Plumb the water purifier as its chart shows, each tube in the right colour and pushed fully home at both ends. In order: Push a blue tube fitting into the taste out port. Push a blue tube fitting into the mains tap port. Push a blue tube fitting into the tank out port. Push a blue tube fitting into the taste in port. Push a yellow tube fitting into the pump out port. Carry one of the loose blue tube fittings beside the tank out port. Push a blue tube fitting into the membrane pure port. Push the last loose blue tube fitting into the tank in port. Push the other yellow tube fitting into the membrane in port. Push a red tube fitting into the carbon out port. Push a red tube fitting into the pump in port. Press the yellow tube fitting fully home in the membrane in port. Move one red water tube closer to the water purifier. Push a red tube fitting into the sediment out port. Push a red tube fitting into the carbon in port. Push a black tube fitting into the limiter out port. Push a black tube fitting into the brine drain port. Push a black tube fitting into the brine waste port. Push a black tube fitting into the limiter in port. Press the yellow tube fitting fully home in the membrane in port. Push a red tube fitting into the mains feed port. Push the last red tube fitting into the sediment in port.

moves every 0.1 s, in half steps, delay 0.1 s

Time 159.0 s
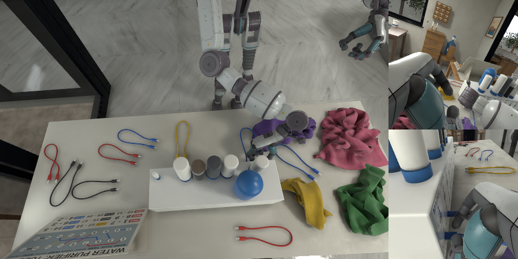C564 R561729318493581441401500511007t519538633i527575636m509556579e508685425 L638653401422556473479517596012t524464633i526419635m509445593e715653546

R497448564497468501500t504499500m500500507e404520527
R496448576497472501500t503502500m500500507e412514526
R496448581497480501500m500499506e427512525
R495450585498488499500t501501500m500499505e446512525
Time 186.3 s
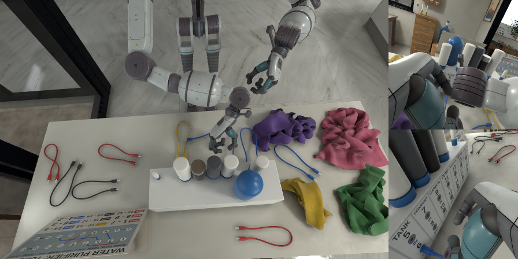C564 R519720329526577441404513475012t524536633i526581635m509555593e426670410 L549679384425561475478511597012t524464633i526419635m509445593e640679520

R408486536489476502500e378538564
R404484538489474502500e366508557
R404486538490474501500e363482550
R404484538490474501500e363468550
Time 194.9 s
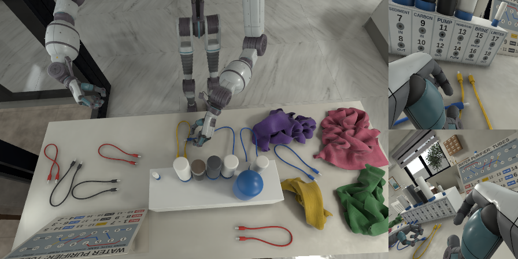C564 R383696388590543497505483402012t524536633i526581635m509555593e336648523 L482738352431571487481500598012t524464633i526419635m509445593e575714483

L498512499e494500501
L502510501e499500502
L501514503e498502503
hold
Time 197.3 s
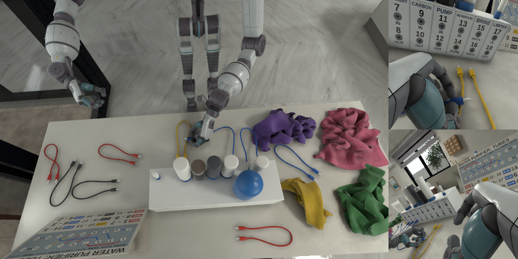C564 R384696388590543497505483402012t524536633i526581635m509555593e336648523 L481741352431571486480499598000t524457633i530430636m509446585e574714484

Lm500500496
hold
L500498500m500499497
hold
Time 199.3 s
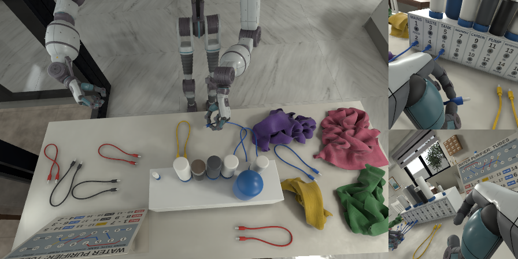C564 R383696388590543497505482402012t524536633i526581635m509555593e336648523 L511726366448575460439499579000t523457633i528430636m509444579e574717510

L588482540504462493500e482504550
L584482532506460494500t504479489e503500525
L577482521505460496500e505498503
L569486504505460496500e494502484
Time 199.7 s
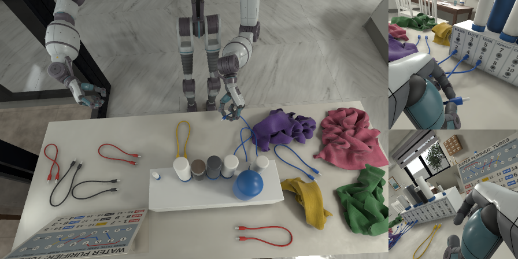C564 R383695388590543497505482402012t524536633i526581635m509555593e336648523 L530721373463578449419499558000t523457633i528430636m509444579e574717517

L559490490508460495500e495502459
L547492468508460495500e493500429
L535494449508460495500e490498405
L520500428508460498500e487494380
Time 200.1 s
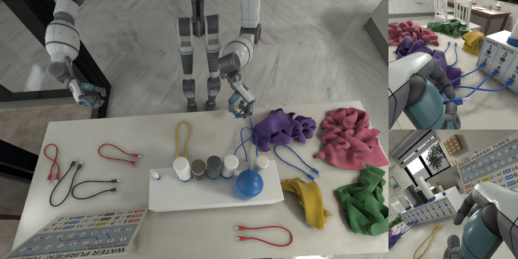C564 R384695388590543497505482402012t524536633i526581635m509555593e336648523 L543719369480580444406499533000t523457633i528430636m509444579e573717504

L511500409508462498500e477486366
L508500398507464497500e452482367
L504502398506466499500e436478381
L504506405506474499500e441476396
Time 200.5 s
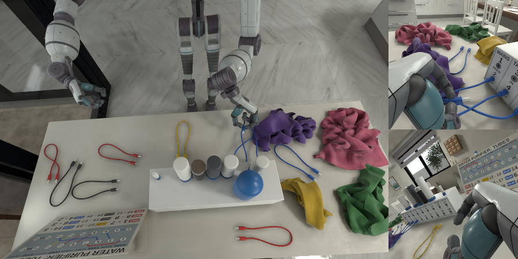C564 R384696388590543497505483402012t524536633i526581635m509555593e336648523 L546719350496583444400499506000t523457633i528430636m509444579e564714477

L503502414503482499500e456474413
L503506433503490499500
L504506450
L503504473
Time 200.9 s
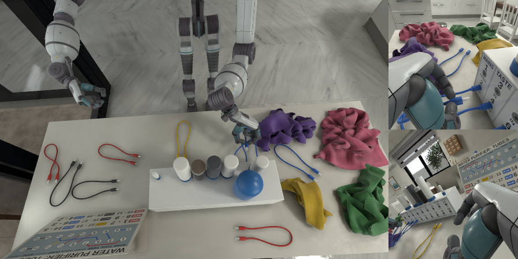C564 R383696388590543497505483402012t524536633i526581635m509555593e336648523 L547720333503584446400500494000t523457633i528430636m509444579e557709462

hold
Lt504481490i504520486
L502498501t503485492i503517489m500500499
Lt502489495i502513492m500499498
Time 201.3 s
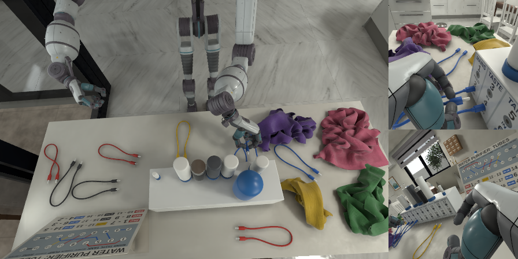C564 R383696388590543497505483402012t524536633i526581635m509555593e336648523 L547720331503584446400500494000t523457633i527430636m509444579e557709462

Lt502491496i502511493m500500498
Lm500501500
Lm500501501
hold
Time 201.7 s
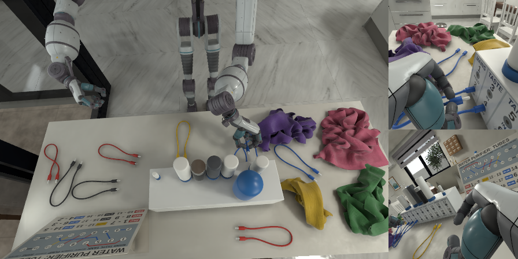C564 R384696388590543497505483402012t524536633i526581635m509555593e336648523 L547720331503584446400500494000t524457633i527430636m509444577e557709462

hold
hold
L497500482504498500500
L498500463506494502500
L497498453506494502500t501490495i502512493m500500501
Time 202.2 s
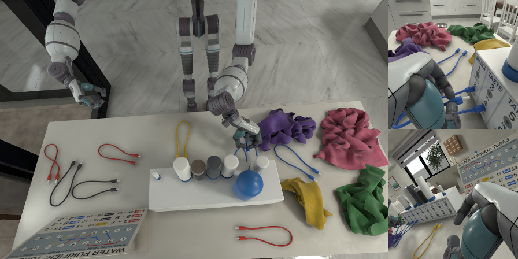C564 R384696388590543497505483402012t524536633i526581635m509555593e336648523 L547721330503585447400500494000t524457633i527430636m509444578e556708460

L500502460506496502500t501487494i503514492
L501498469t502485493i504515491e498482470
L502498482t502483491i504517489
L502498489506500499500t502481490i504519487
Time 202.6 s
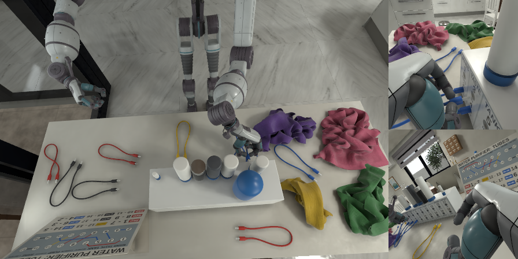C564 R383696388590543497505483402012t524536633i526581635m509555593e336648523 L547720321504586450400499490000t523457633i527430636m509444579e553703451

L500496493512500500500t502484492i504516490m500500499
L499490490518500502500t501488495i502513493m500499498
L500494493521502501500t501491496i502511494
L499494494513502501500t501490495i502512493m500500501
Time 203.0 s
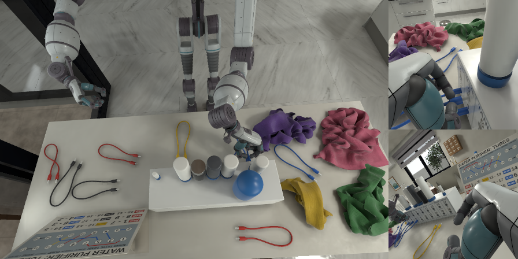C564 R384696388590543497505483402012t524536633i526581635m509555593e336648523 L547720319504590457400500490000t523457633i527430636m509444578e552700446

L498498499t502487494i503514492
Lt502485493i504516490
Lt502483492i504518489
Lt502481490i504519487
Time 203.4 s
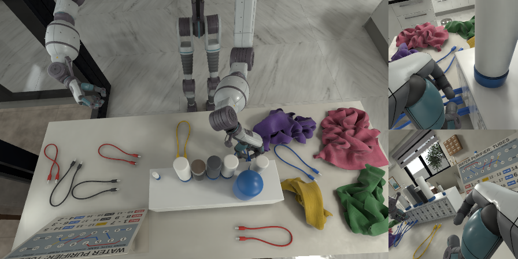C564 R384696388590543497505483402012t524536633i526581635m509555593e336648523 L547719319503593462400499491000t524457633i527430636m509444579e551699444

Lt503479488i505521485
L499500497492500497500
L500500496481500497500
L500502493473500497500t503479489
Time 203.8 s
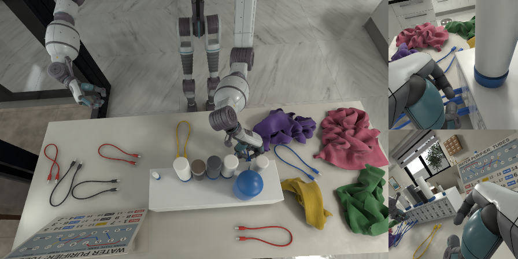C564 R384696388590543497505483402012t524536633i526581635m509555593e336648523 L547719319504592460400500490000t524457633i527430636m509444579e551699444

L499500490476498497500
L500498486482492498500
L501498484491486499500
L501498484498484499500
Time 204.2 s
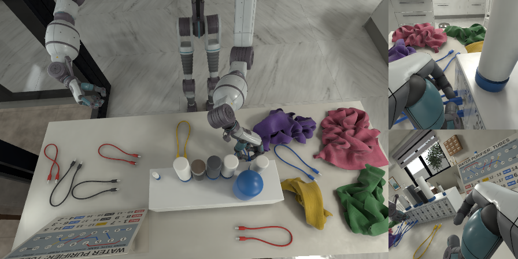C564 R384695388590543497505482402012t524536633i526581635m509555593e336648523 L548719317506585447401500488000t522457633i527430636m509444579e551702449

L503496481500482500500
L504498479498484499500e492480469
L507502478498490499500e507482471
L508504484e514484478
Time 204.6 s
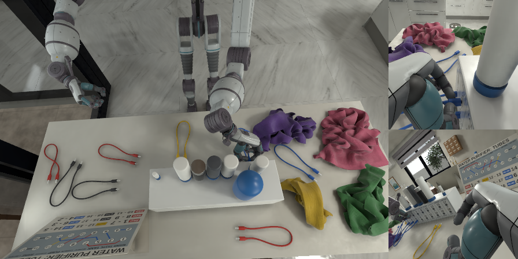C564 R383695388590543497505482402012t524536633i526581635m509555593e336648523 L548719315513584447403500476000t520456633i527429637m509444579e548699444

L509504487e518488483
Le514490485
L509502487
L507502485502498501500
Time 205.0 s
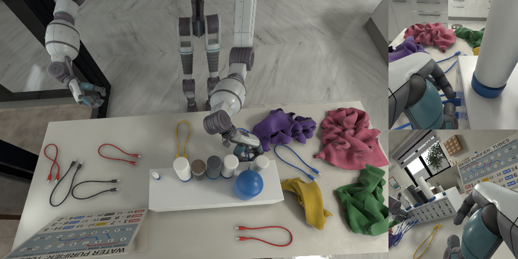C564 R383695389590543497505482402012t524536633i526581635m509555593e336648523 L548719315514583447403500475000t519457632i527429636m509444579e551698442

hold
hold
R515506491502506501500 L504502493t504489495i502512493
R532512483503514502500 L501502498500500500500t501500500i500501500
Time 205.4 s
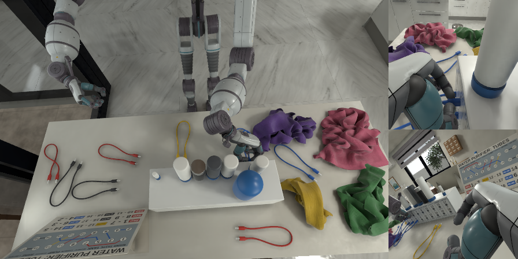C564 R383695388590543496504482402012t524536633i526581635m509555593e336648523 L548719315514584447403500475000t519457632i527429637m509444579e551697442

R548518476504522505500 L500502500t500501500i500499500
R559522471503530507500 L500500500500500500500t500501500
R567524467503534507500 L502492504498506499500t500501500i500499500
R573526464505538508500 L505482510496512500500t500502500i500499500
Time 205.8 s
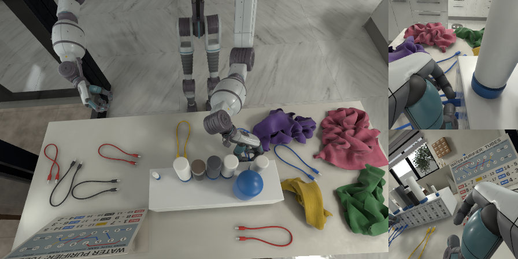C564 R393699383588546485491485402012t524536633i526581635m509555593e336647524 L548719315514584447403500475002t519458632i527428637m509444579e551698442

R577524462505540508500 L506470528494520498500t500505500i499495500m500500501
R580524464506538506500 L508462543491526499500t503508501i499491499m500501506
R579526465506538506500e497510441 L513464554491532499500t504506501m500500507e574534569
R578526464507540507500e519552453 L523464557489534498500t504502501m500500507e589530576
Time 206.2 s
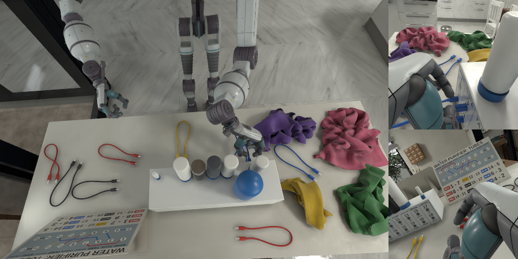C564 R408705374579551464466488407012t524536633i526581635m509555593e334645517 L548713320507581442401500488009t520463633i526423636m509444581e558703451

R578530464509540508500e540590459 L532468561488536500500m500500507e598526584
R579528465508538505500 L541474562488538500500m500501506e604518590
R582526465508536505500 L554482561488536500500m500501505e614508597
R581526462508536505500 L564486560488536500500
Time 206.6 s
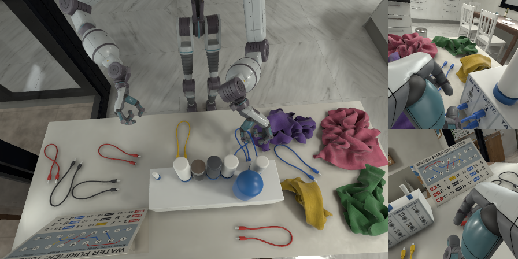C564 R423712366564556447441491420012t524536633i526581635m509555593e341661508 L554706333492577436401502514013t523465634i526419636m509445590e578708468

R583526460509538504500 L568490560488538500500t501500500
R581528462509538504500e628632452 L568490560487538501500e631468610
R583526463509538504500e639618447 L568488560486536503500e636452611
R581526462509538501500e648606443 L568490560486536503500e634434613
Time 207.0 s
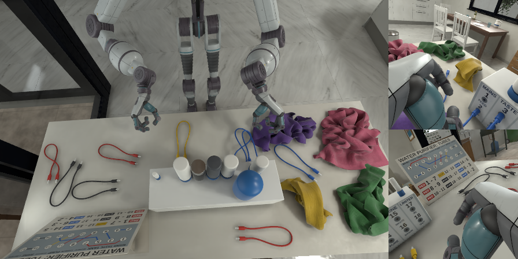C564 R441718356544561435420494440012t524536633i526581635m509555593e371694496 L568704347473571435410505542012t524465634i526419636m509446593e611702495

R583528460509538501500e657592441 L568492560486538503500
R581526459509538501500e659576438 L568490560488538504500
R581526459509538501500e660560436 L571490560490538505500
R580528461510538499500e655542436 L569490559490538505500
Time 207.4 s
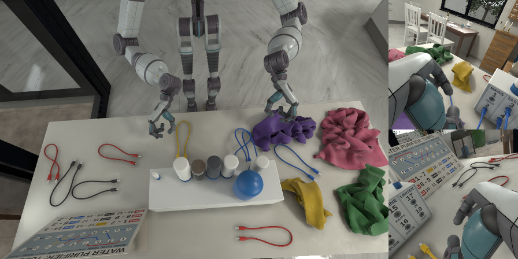C564 R455723349528565429408497460012t524536633i526581635m509555593e395707487 L580702358458565437422508561012t524465634i526419636m509446593e631689512

R575524465509536501500e643526437 L569490559488538507500
R568520468507530500500e612510434 L568490558488538507500
R552518474506524499500e581500445 L568492558490538508500
R536512481504518500500e564498460 L565490554490536508500
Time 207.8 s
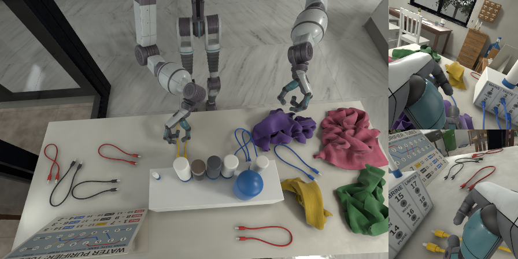C564 R470729341511569429401499484012t524536633i526581635m509555593e423713474 L594700372440559447441511580012t524465634i526419636m509446593e653659528

R519506489503510499500e539498480 L563490550492534509500
L560494551492534509500
L560490551492534509500e528402487
L562492554494536510500e518428487
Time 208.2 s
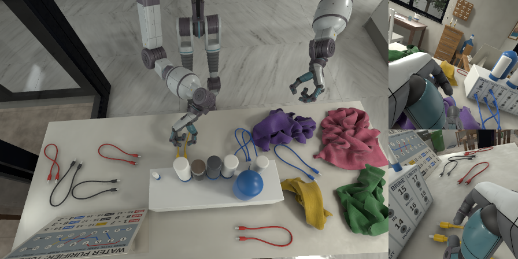C564 R475731339505571429400500492012t524536633i526581635m509555593e432713469 L606698384425553460462514591012t524465634i526419636m509446593e665630529

R500500500 L562494554496538509500e512446484
L561494549496534509500e509462482
L552496541497528508500
L539498532497522508500
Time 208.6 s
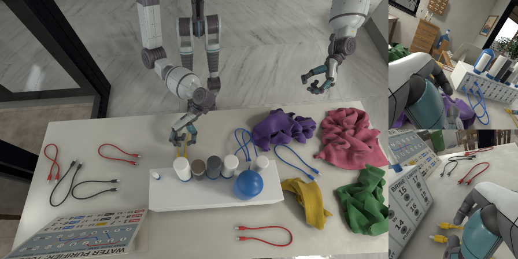C564 R475731339506571429400500492012t524536633i526581635m509555593e432713468 L618696396414546478484516597012t524465634i526419636m509446593e668618528

L524494518497516505500
L512496508
hold
hold
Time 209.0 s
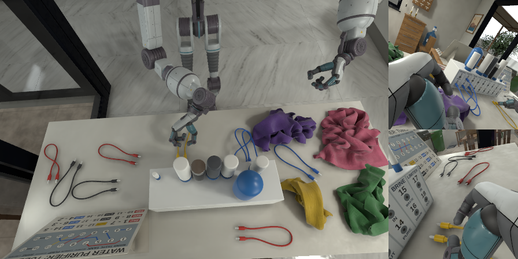C564 R475731339506571429400500492012t524536633i526581635m509555593e432713468 L623695401411543487495518598012t524465634i526419636m509446593e668616525

R501500498
R501506487500502507500
R503512473500502514500
R505518463500502519500
R505522458497502519500
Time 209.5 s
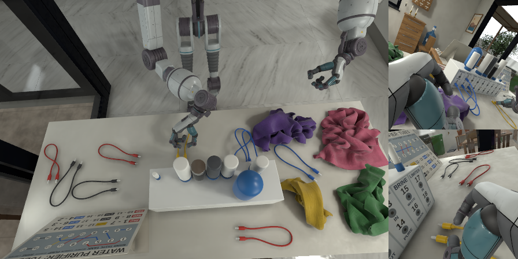C564 R475732336501571429400495493012t524536633i526581635m509555593e433713466 L624695401411543488495517598012t524465634i526419636m509446593e668616525

R504526467499502513500
R501528479500502507500e509490479
R501526491
R502518497499498502500
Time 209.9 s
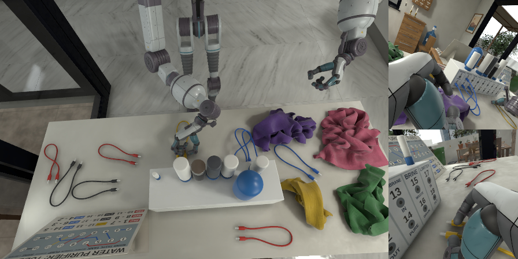C564 R475738329492570429401484495012t524536633i526581635m509555593e438710459 L624695401411543488495517598012t524465634i526419636m509446593e668616525

R508512503500492500500
R512506503500488500500
R517504504500484496500
R517506504500484493500t499499500i500499500
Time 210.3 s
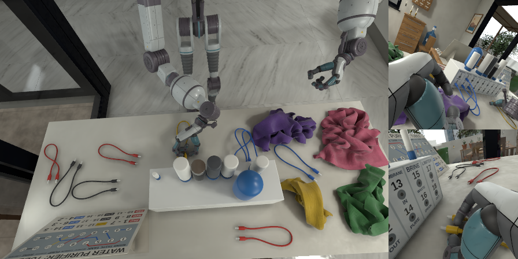C564 R477740329496570429402484490011t525537633i526581635m509555593e436710460 L624695401411543488495517598012t524465634i526419636m509446593e668616525

R511510502501490487500
R504514500504496479500
R501518498504498479500m499499500 L501502498
R498520499504500483500
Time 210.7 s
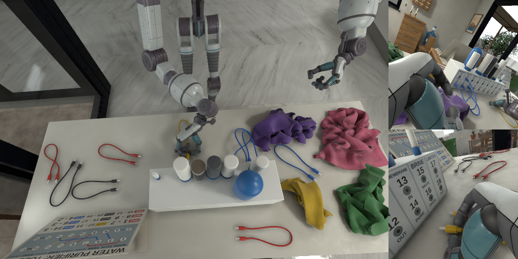C564 R480740329508570429402494483010t524536633i527578634m509555593e434711463 L624695402411543488495518598012t524465634i526419636m509446593e668615525

hold
Ri499503501
hold
Ri499503501m501500501
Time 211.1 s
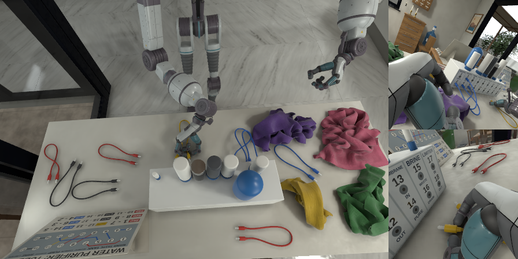C564 R480741330510571430401498483010t524536633i526579635m508554592e434712463 L624696402411543488495517598012t524465634i526419636m509446593e668616525

Ri499503501
R498512496499498497500i499503501
R497508498498498503500
R497502498495500511500e493496493
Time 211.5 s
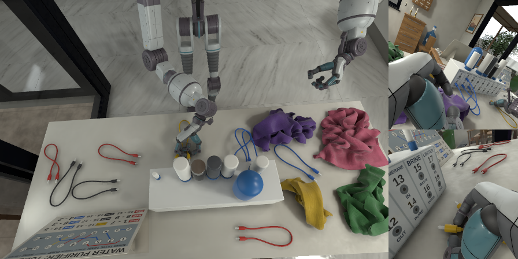C564 R480741330510571431402497483011t524536633i526580635m508554593e434711463 L624696402411543488495517598012t524465634i526419636m509446593e668616525

R498496496495500516500
R499492497495500516500
R498494499496500509500i500499499m500501500
R502500501
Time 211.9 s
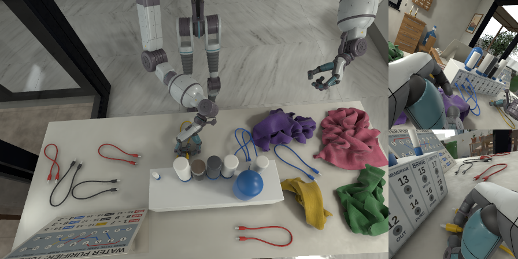C564 R479740329502570429403485483012t524536633i526582636m509554593e434711461 L624696401411543488495517598012t524465634i526419636m509446593e668616525

R505504503499494502500
R511504505500488500500i500499500
R513504506501486498500
R511506505502486494500
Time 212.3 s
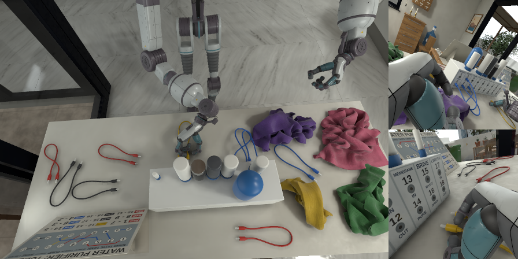C564 R481740330504570429404484479012t524536633i526581635m509555593e432711462 L624695401411543488495517598012t524465634i526419636m509446593e668616525

R508508503504492486500
R503510502506498480500
R502510501505500482500
R502510501503498488500e491502503
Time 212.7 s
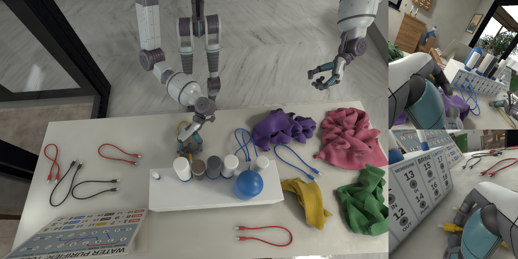C564 R483741330516571431404495473011t524536633i526581635m509555593e430711464 L624695401411543488495518598012t524465634i526419636m509446593e668615525

R502508501502500494500m500499500
R502508501t500499501
hold
R502508501500500500500
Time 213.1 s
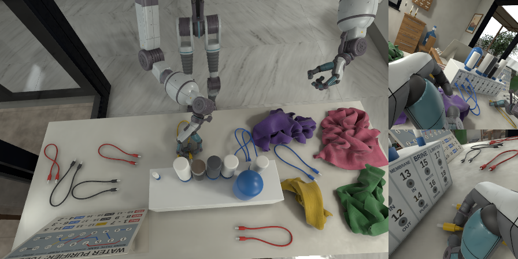C564 R483741330519571432404500473011t524536633i526581635m509555593e429711464 L624696401411543488495517598012t524465634i526419636m509446593e668616525

Rt499500500i500498500
R500506500t500504500i501495500
R497504501i500498500
R496504500i500501500
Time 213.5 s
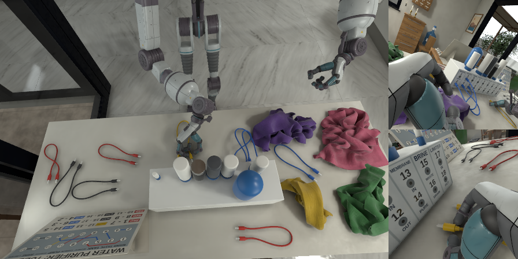C564 R483741330519571432404500472008t525538633i526578635m509554592e428711464 L624696401411543488495517598012t524465634i526419636m509446593e668616525

R496504500t500502500
R493504500t500502500
R493504500t499503500
R493504500t499503500
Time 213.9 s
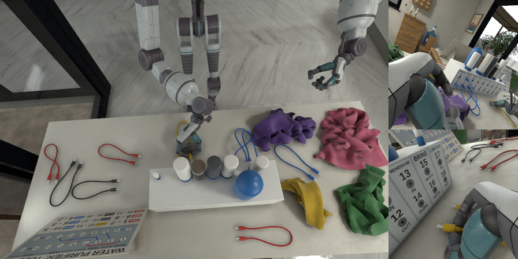C564 R482741330519571432404500472006t525541633i526580635m509554592e428711464 L624696401411543488495517598012t524465634i526419636m509446593e668616525

Rt500503500m500501501
Rt500503500
hold
Rt500502500
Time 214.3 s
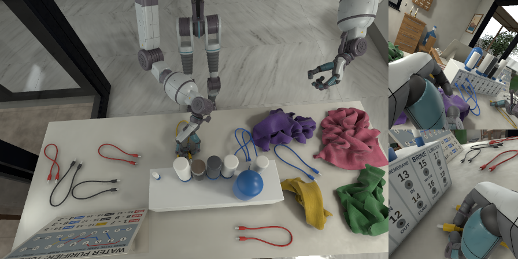C564 R482741330519571432404500473002t525545633i526580635m509554592e428711465 L624696401411543488495517598012t524465634i526419636m509446593e668616525

Rt499502500
Rt499502500
Rt499502500
Rt500502500
Rt500503500
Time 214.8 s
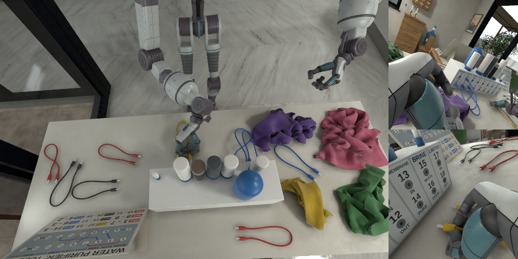C564 R482741330519571432404500473000t525547633i526580635m509554592e428711465 L624696401411543488495517598012t524465634i526419636m509446593e668616525

R496504500
R492502497t499502500
R489502498t500501498i501496498
Rm500500499
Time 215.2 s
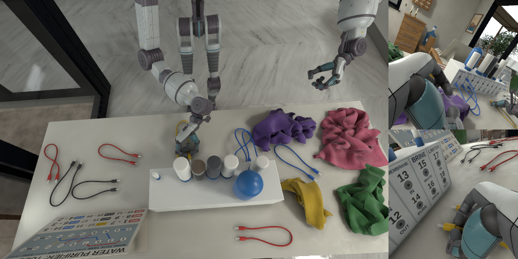C564 R481741330519571432404500473000t524549634i526580635m509554592e428711465 L624696401411543488495517598012t524465634i526419636m509446593e668616525

hold
Ri500498500m500500498
L500500500
Ri500498500
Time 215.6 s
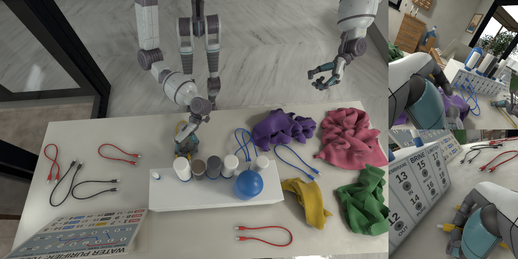C564 R480741330519571432404500473000t524548632i527578634m509554590e427711465 L624695401411543488495517598012t524465634i526419636m509446593e668616525

Rt500502499m500500499
R500496500t500503499i500497499
R500482500m500500498
R500466500t501504498i501496498
